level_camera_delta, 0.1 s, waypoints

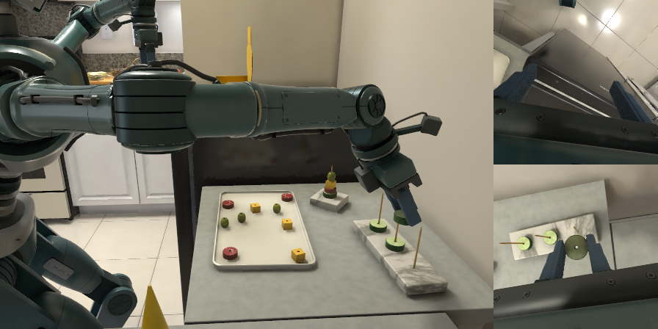R 268 290 554, 50 87 7, 13 0 -99, 32. L -286 122 1097, 0 100 0, -40 0 92, 110. Base. Camera 430, 0 35 94, 100 0 0

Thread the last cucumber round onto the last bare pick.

R517501503500500500499 L500500500 B500501500
